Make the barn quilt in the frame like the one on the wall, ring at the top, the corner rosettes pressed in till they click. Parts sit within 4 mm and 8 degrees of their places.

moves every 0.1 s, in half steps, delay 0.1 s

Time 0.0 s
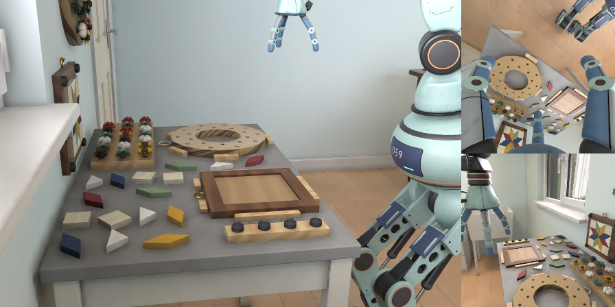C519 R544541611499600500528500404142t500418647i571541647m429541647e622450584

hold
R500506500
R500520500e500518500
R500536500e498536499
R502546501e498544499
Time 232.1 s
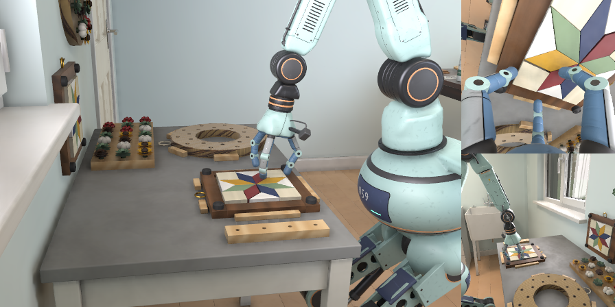C519 R525606521486599497403486483076t500454647i540523647m460523647e574467529

hold
R502500501
R504498501
R503488500
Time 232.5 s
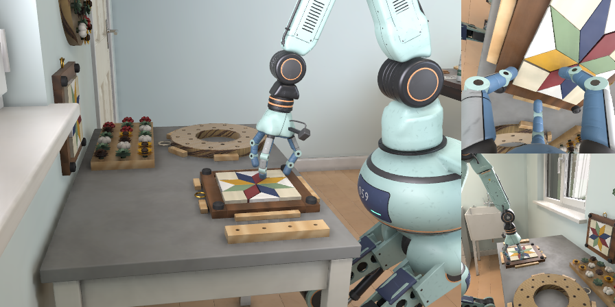C519 R525606521486599497403485483076t500454647i540523647m460523647e575467529

R501480498
R500484500
hold
hold
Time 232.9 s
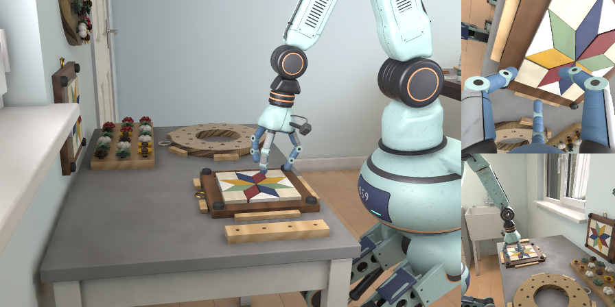C519 R525603521486599497403485483076t500454647i540523647m460523647e578466529

hold
R502488501
R502476501t500496500i504502500m497502500
R500464500501500496500
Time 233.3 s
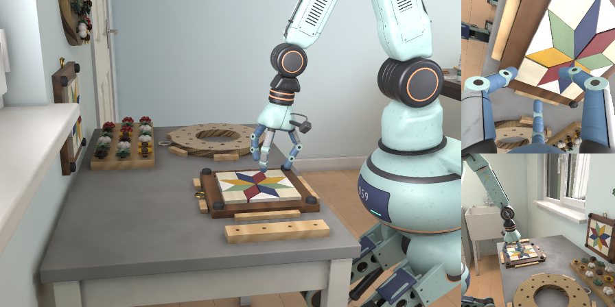C519 R526601521486599497403485483077t500453647i540523647m460523647e580465530

R500454500501500493500t500501500i500499500m501500500
R503440508501500490500i498499500m502499500
R510434519501500490500t500503500
R518450531501500490500
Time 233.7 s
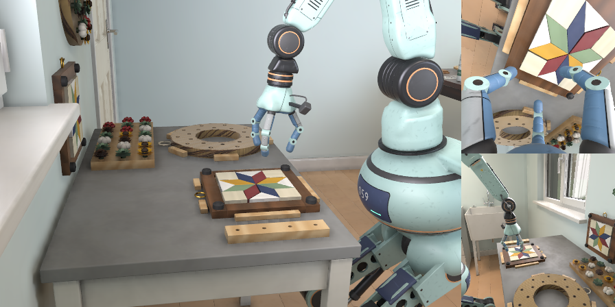C519 R527588523492600498402492482077t500454647i541523647m460523647e590462532

R523474541504500490500
R520490538504500490500
R513498530502500491500
R508500518
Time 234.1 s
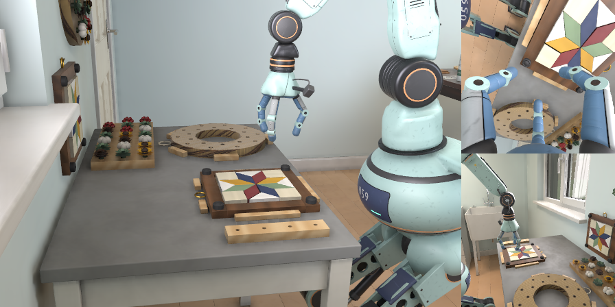C519 R531585531499600500402499482077t500454647i540523647m460523647e594461533

R503500505500500497500
hold
hold
hold
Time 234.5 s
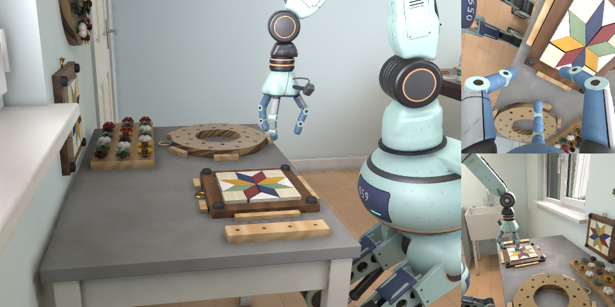C519 R532585532500600499402500482077t500454647i540523647m460523647e594461533

hold
hold
hold
hold
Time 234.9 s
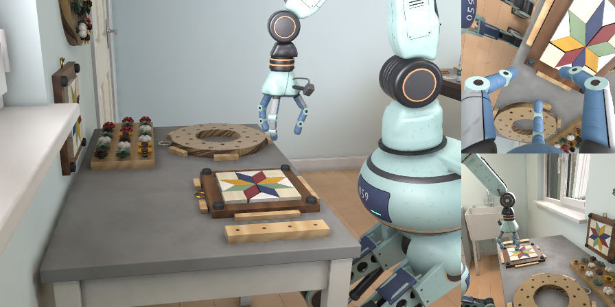C519 R532585532500600499402500482077t500454647i540523647m460523647e594461533

hold
hold
hold
hold
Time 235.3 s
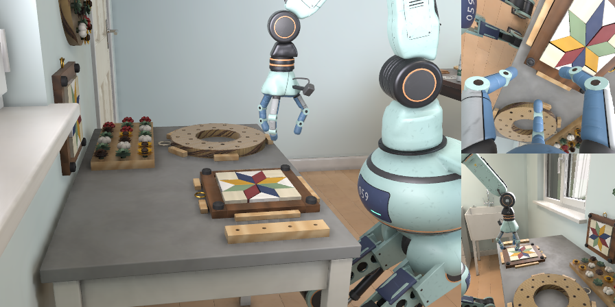C519 R532585532500600499402500482077t500454647i540523647m460523647e594461533

done
